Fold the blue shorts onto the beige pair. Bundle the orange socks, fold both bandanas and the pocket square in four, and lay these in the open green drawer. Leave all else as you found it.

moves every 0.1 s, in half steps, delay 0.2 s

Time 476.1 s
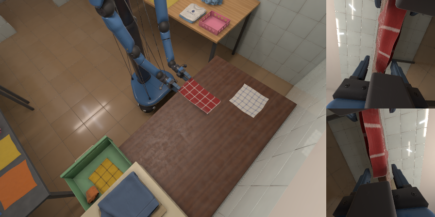C565 R509811433574509433506400493062e424738482 L533808457566508425494600506062e481739547

hold
hold
hold
R502494500 L500498498
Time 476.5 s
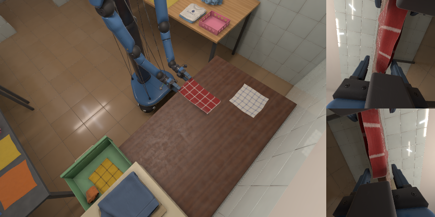C565 R509811433573509433506400493062e424738482 L533808458566508425494600506062e481739547

R502490502 L498496498
R498488502 L496494500
R496488504498500500500 L496494502
R494488506 L494496504
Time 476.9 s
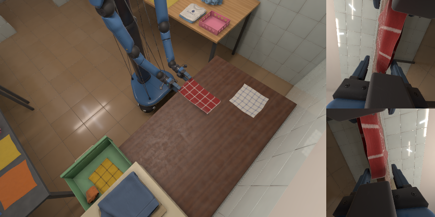C565 R509809434573509433506400493062e420739482 L533808457566508425494600506062e480739548

R494488506 L494496506
R492492507 L494494506
R492492507 L494494506
R492490507 L496492504
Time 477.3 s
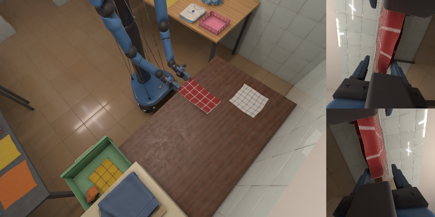C565 R508807435573509433506400494062e415740484 L531807459566508425494600506062e479740551

R496488506 L498488502
R498486504 L498486502
R498484502 L498484502
R498484500 L496484502
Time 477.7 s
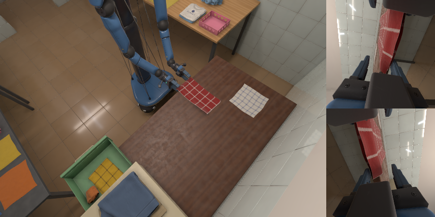C565 R507805436573509433506400494062e411740485 L531805459566508425494600506062e478740555

R498484500 L498484502
R502484500 L498484502
R502486498 L500486502
R502490498 L502488498
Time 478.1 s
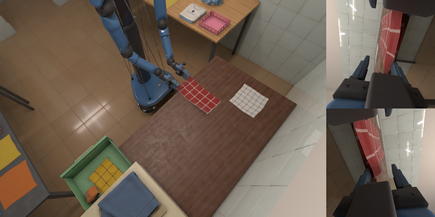C565 R507801436573509433506400494062e407741486 L530801460566508425494600506062e477741559

R502492500 L502492498
hold
R500498500
hold
